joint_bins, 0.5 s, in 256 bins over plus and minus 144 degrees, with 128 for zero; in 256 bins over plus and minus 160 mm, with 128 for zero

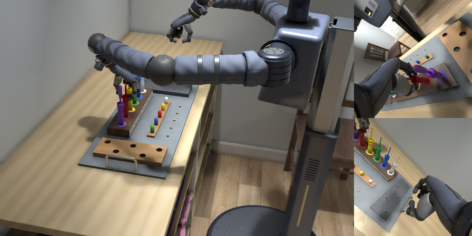R joints 90 57 -80 114 -107 69 -144, 539 -186 227, 0 0 -100, 91 40 0, 11, tips 17 28 106, 18 66 108, 6 44 74, -10 40 66, -21 39 59. L joints 86 28 -85 51 114 -106 -132, 587 210 139, 13 -10 -99, 92 39 9, 17, tips 15 -32 124, 24 -65 125, 7 -63 125, -10 -43 56, -22 -42 51. Torso joints 686. Base. Camera -101 1437 854, 32 -81 -50, -92 -39 5

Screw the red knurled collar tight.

128 128 128 128 128 128 128 31 128 128 128 128 128 128 128 128 128 128 128 128 128 128 128 127 140 129 145 130 150 165 60 128 136 130 129 122 129 128 123 129 128 128 128 128 128 128 129 128 128 128
